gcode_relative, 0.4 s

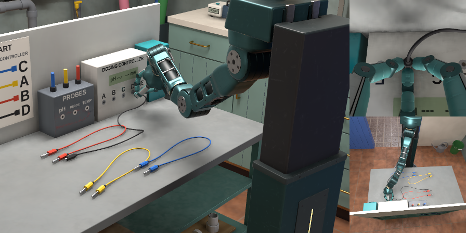R 742 -121 84, 72 13 -68, 19 91 37, 9, tips 0 -14 152, 14 8 152, -7 4 150. Base. Camera -918 1075 849, 71 -59 -39, -62 -78 4

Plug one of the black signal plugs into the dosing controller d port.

G91 G1 X0.0 Y0.0 Z0.0 A0.0 B0.0 C0.0 S0.0
M100 (thumb) 0.0 3.5 -1.9
M100 (index) -3.9 -1.9 -1.4
M100 (middle) 2.8 -2.4 -2.2
